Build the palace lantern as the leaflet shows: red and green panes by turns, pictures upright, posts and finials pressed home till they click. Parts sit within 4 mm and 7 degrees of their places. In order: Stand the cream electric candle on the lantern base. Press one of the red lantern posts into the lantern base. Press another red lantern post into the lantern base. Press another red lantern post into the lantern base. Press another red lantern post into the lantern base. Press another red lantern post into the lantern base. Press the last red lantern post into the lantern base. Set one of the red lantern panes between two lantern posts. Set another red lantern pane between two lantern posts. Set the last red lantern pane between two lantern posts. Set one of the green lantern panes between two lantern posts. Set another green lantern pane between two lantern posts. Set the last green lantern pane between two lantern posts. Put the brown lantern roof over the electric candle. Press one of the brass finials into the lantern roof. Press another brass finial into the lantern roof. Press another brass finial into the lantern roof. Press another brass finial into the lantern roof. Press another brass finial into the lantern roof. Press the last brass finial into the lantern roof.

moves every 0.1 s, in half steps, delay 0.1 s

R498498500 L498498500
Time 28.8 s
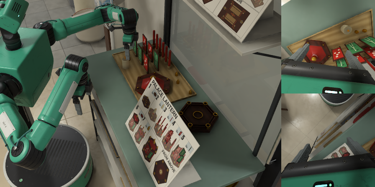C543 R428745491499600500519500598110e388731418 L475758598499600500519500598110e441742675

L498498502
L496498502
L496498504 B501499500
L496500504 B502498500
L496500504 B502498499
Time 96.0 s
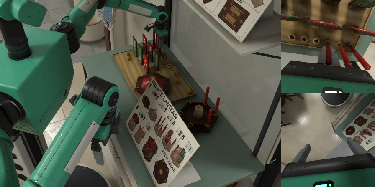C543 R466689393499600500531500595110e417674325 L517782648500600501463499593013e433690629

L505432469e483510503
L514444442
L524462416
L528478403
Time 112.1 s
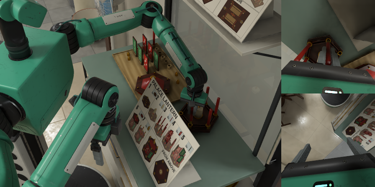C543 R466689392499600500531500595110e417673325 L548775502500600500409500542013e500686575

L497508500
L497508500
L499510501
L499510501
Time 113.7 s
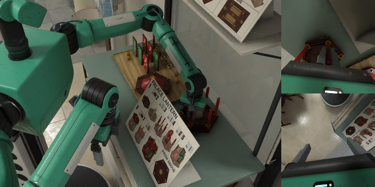C543 R466689392499600500531500595110e417674325 L548781502500600501409499542013e501689574

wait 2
L499498501499500499500
hold
L497496500
hold
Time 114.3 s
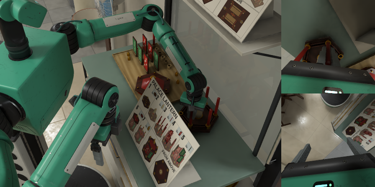C543 R466689392499600500531500595110e417673325 L548781502500600501409500542013e500689574

hold
L497496500499500499513
hold
hold
L499498501500500500500
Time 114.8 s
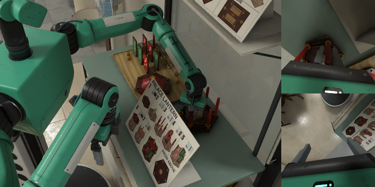C543 R466689392499600500531500595110e417673325 L547780502500600500409500542026e500689574

L499486501
L497464500
L497438500
L499414501e496466507
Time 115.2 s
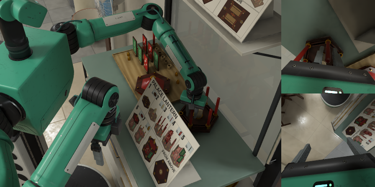C543 R466689392499600500531500595110e417673325 L547777502500600500409500542026e500688575

L493408516e487462523
L486416542500502500500e476464540
L477438569500504500500
L470462590500506500500
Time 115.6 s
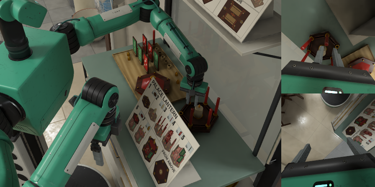C543 R466689392499600500531500595110e417673325 L546759506500600500409500542026e496680582

L468482602500506500500
L468496604501506501500
L468500604501508501500e436508571
L468504602501508501500e434506564
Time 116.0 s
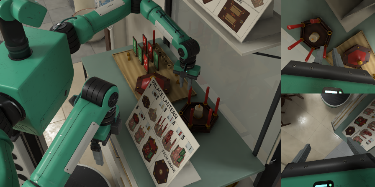C543 R466689392499600500531500595110e417673325 L540754527501600500411501546026e483680599

L467506603500508500500e433514560
L467508603500508500500e428518556
L465508604501506501503
L468510604501506501500
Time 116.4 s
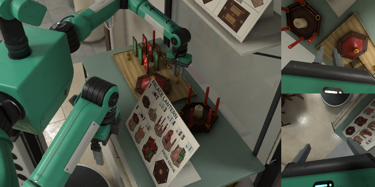C543 R466689392499600500531500595110e417673325 L533755550500600499415501552026e467682614

L471508601500508500500
L469510603501508499500
L468508604503508500500
L469508603501506501500
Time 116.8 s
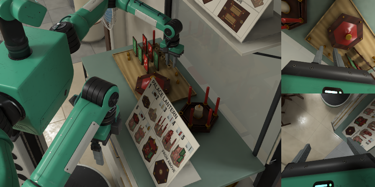C543 R466689393499600500531500595110e417673325 L526758573500600499418501557029e449687624

L471508604500506500500
L472508603501508499500e438516516
L474506604503508500500e444520513
L474504604501506501500
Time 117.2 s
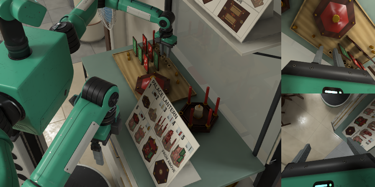C543 R466689393499600500531500595110e417673325 L520760596500600500421500561029e434690629

L474504604
L474504604
L477504607
L479502604e479508502
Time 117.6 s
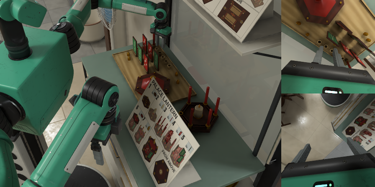C543 R466689393499600500531500595110e417674325 L515762620500600500423500563029e423693631

L479500604e483512501
L481498605
L484498605
L485498607
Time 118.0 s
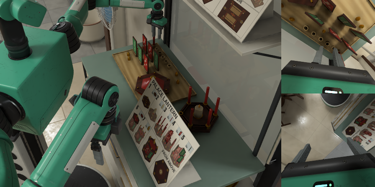C543 R466689393499600500531500595110e417673325 L511762643500600499423500564029e419694631

L489498599501500499500
L492498585
L495504561
L497514530
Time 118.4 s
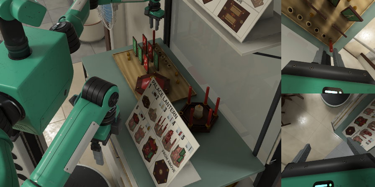C543 R466689393499600500531500595110e417673325 L508763665500600499423500564029e423693631

L497516509
hold
L499498499
hold
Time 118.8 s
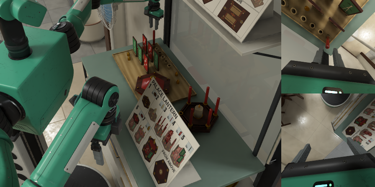C543 R466689392499600500531500595110e417673325 L508766670500600500423500564029e425693630

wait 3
L497496494
Le503508500
hold
hold
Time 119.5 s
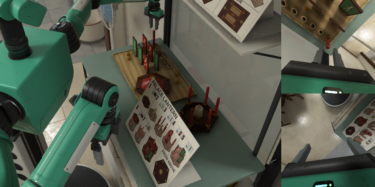C543 R466689392499600500531500595110e417673325 L508766669500600500423500564029e425693630

hold
L499512499
L499528499
L499540499
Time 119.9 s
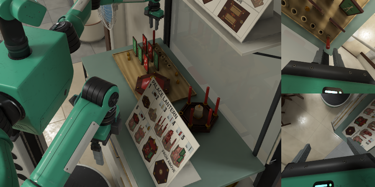C543 R466689392499600500531500595110e417673325 L508767669500600500423500563029e425693630

L499546499
L499550499
L499548499
L497538500
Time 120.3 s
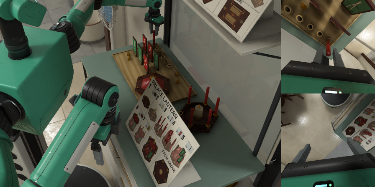C543 R466689393499600500531500595110e417673325 L509778669500600500423500563029e429693630

L496526499
L496512499
hold
L497496497
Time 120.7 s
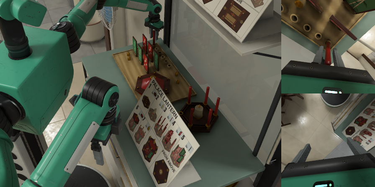C543 R466689393499600500531500595110e417673325 L508784669500600500423500563029e433692629

L497496497500500500471
hold
hold
hold
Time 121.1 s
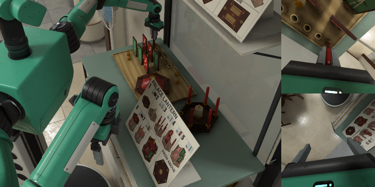C543 R466689392499600500531500595110e417673325 L508784669500600500423500563013e433692629

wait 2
L499476499
L498452496
L499434483
L503428462
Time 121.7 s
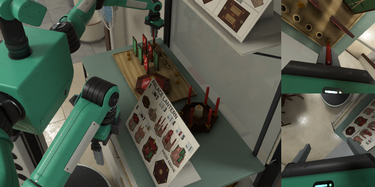C543 R466689393499600500531500595110e417673325 L509780669500600500423500563013e430692629

L509436435
L514452412
L518468399
L521480396
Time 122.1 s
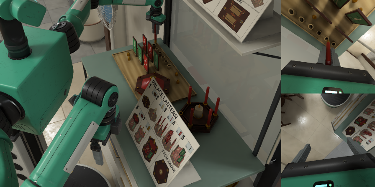C543 R465689392499600500531500595110e417673325 L511767656500600500423500563013e423693631

L522488395
L522492395
L522496395
L522498395
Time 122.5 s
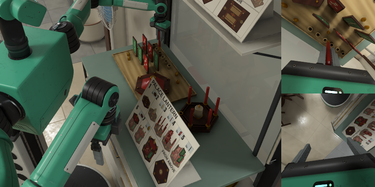C543 R466689393499600500531500595110e417673325 L516764634500600501423499563013e425691631

L522500395
L525502394
L523504396
L523506396499496499500
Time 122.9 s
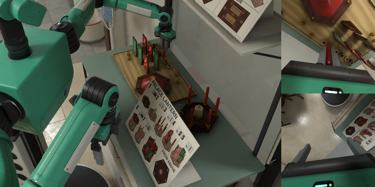C543 R466689392499600500531500595110e417673325 L522765611500600500423500563013e433689629

L525506397499482499500
L524506399500470500500
L523506396500466500500
L522504395499466499500
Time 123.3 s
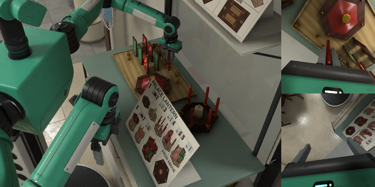C543 R466689393499600500531500595110e417673325 L528767588500600500415500553013e446688625

Re500502500 L519502395499466499500e571490465
L519498395497466500500
L518492396499470499500
L515494393500476500500
